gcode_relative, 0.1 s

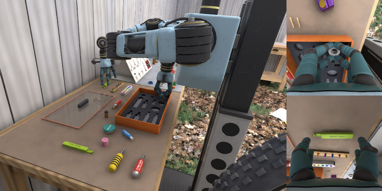R 555 -192 40, -17 -3 -98, 17 -99 0, 112, tips 19 -66 131, 19 66 131, -19 66 131, -19 -66 131. L 199 -138 41, 0 -1 -100, -100 -7 0, 0, tips 19 5 130, 19 -8 130, -19 -7 130, -19 6 129. Base. Camera 36 707 422, 28 -86 -42, -94 -34 8

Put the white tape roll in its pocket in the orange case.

G4 P0
